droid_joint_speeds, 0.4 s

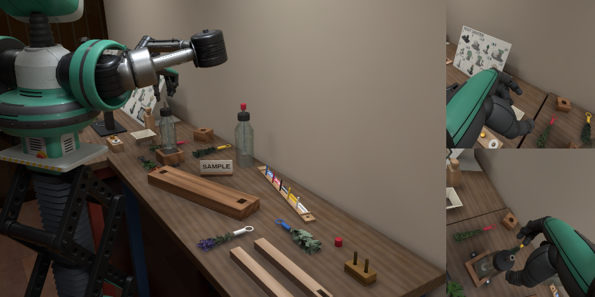R joints 106 49 -101 125 61 -79 84, 446 -104 268, -1 0 -100, 100 -6 -1, 58, tips 15 9 125, 23 85 126, 6 79 124, -10 40 66, -21 39 60. L joints 14 24 -3 133 34 -78 57, 477 135 305, 28 -66 -70, -95 -29 -11, 32, tips 15 -14 124, 15 -79 126, 7 -43 74, -10 -40 66, -21 -39 59. Torso joints 343. Base. Camera -949 -1057 724, 82 42 -38, 44 -90 -4

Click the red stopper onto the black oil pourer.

[0.00, 0.00, 0.00, 0.00, 0.00, 0.00, 0.00, 0.25, -0.001, -0.040, -0.004, -0.011, 0.036, -0.005, 0.000, -0.061, -0.102, 0.000, 0.000, 0.000, 0.000, 0.000, 0.000, 0.00, 0.00, 0.00, 0.00, 0.00, 0.00, 0.00, 0.67, 0.000, 0.000, 0.000, 0.000, 0.000, 0.000, 0.000, 0.000, 0.000, 0.000, 0.000, 0.000, 0.000, 0.000, 0.000, 0.000, 0.000, 0.000, 0.000]
